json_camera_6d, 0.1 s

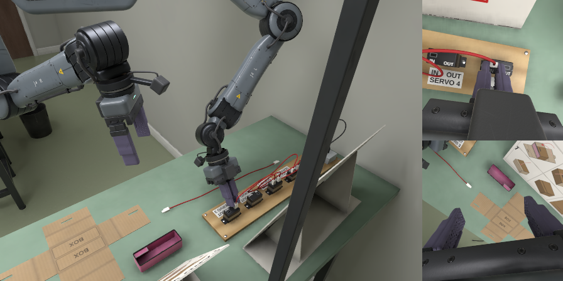R -157 8 604, 14 82 55, -3 56 -83, 94. L 64 178 838, 33 93 15, -79 36 -50, 11. Base. Camera 708, 2 -80 -60
{"right": {"position": [-0.157, 0.008, 0.604], "rotation": [0.990, -0.103, -0.101, -0.027, 0.557, -0.830], "gripper": 0.094}, "left": {"position": [0.064, 0.178, 0.838], "rotation": [0.523, -0.048, -0.851, -0.787, 0.356, -0.503], "gripper": 0.011}, "base": [0.000, 0.000, 0.000]}

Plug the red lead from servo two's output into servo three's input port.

{"right": {"position": [-0.157, 0.008, 0.604], "rotation": [0.990, -0.100, -0.100, -0.028, 0.557, -0.830], "gripper": 0.094}, "left": {"position": [0.062, 0.181, 0.845], "rotation": [0.525, -0.034, -0.851, -0.788, 0.358, -0.501], "gripper": 0.000}, "base": [0.000, 0.000, 0.000]}
